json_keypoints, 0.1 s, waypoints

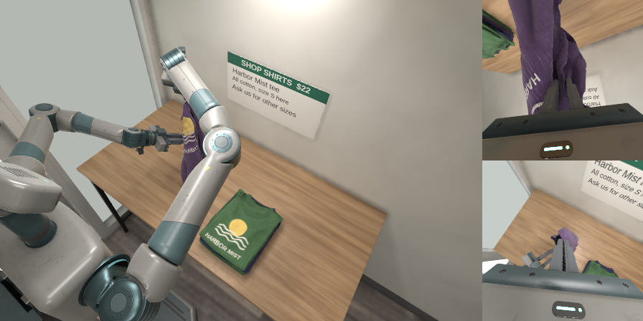R 725 170 581, 38 26 -89, 39 -92 -10, 3. L 701 194 339, 80 -33 -50, 38 93 0, 20. Base. Camera 80 -509 1319, 53 33 -78, 57 -82 4
{"right": {"points": [679.3, 138.9, 687.4, 721.0, 180.1, 582.0, 729.8, 159.1, 579.8]}, "left": {"points": [604.5, 232.9, 399.0, 708.4, 212.4, 339.0, 693.2, 175.1, 338.9]}, "base": [0.0, 0.0, 0.000]}

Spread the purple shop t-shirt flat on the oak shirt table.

{"right": {"points": [678.9, 138.5, 687.2, 721.4, 178.9, 582.1, 729.0, 160.5, 580.0]}, "left": {"points": [606.8, 229.4, 397.2, 708.7, 204.5, 337.0, 697.4, 176.5, 336.9]}, "base": [-0.2, 0.2, 0.001]}
